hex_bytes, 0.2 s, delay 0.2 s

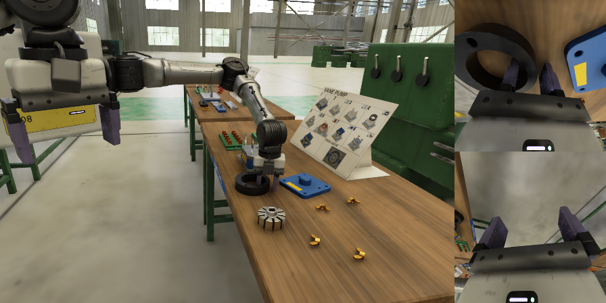R -203 125 349, 0 100 0, -72 0 -70, 94. L 138 420 804, 0 100 0, 99 0 -16, 40. Camera 1256, 1 36 93, 100 -2 0

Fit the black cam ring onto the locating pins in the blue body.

800800800800800800000800800800800800800FFF
